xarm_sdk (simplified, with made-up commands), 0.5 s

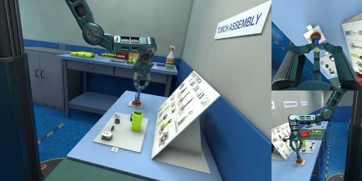R 504 -11 119, 1 -1 -100, 0 -100 1, 12, tips 0 -14 152, 12 7 152, -12 7 152. Base. Camera 197 -768 361, 34 89 -31, 94 -32 11
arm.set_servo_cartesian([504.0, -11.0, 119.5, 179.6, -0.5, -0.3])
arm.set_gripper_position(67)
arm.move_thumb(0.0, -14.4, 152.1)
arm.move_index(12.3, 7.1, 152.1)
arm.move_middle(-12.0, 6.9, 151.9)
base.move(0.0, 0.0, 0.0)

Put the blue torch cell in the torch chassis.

arm.set_servo_cartesian([503.4, -10.9, 114.2, 179.8, -0.5, -0.3])
arm.set_gripper_position(0)
arm.move_thumb(0.0, -5.2, 147.3)
arm.move_index(0.3, -0.3, 145.1)
arm.move_middle(-0.2, 0.3, 145.1)
